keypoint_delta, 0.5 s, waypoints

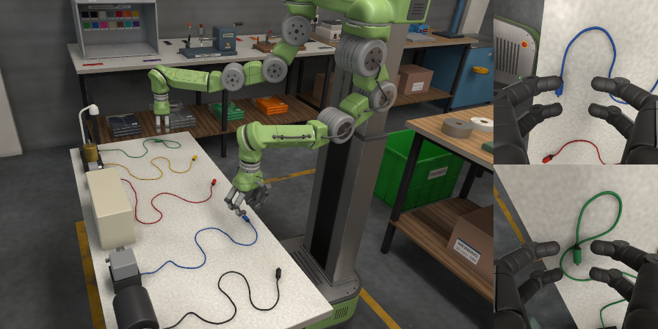R -335 741 1560, 0 100 0, 20 0 -98, 32, tips 18 -24 131, 18 24 131, -18 24 131, -18 -24 131. L 34 723 975, -2 100 -2, -76 -3 -65, 32, tips 18 24 131, 18 -24 130, -18 -24 130, -18 24 131. Base. Camera 795, 3 50 87, 100 -5 0

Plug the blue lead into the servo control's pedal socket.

R500500500500501496498501505t500500500i500500500m500500500r500500500 L514518517496502511513499503t500500500i500499500m500499500r500500500 B500500500
